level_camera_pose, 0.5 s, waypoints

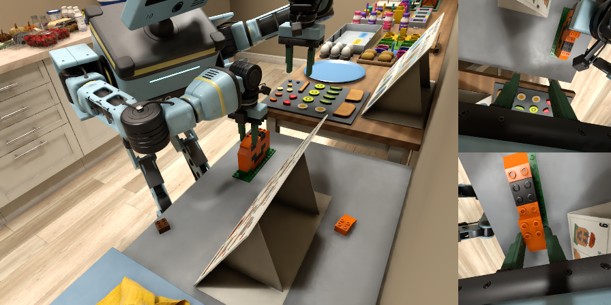R 20 531 810, 1 100 0, 84 -1 -54, 31. L 173 334 850, 0 100 1, -84 -1 54, 48. Base. Camera 652, -4 58 81, 100 8 0
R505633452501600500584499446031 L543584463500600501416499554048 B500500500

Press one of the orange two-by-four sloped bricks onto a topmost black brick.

R505633452500600500584500446000 L544584462499600501416499554048 B500501500
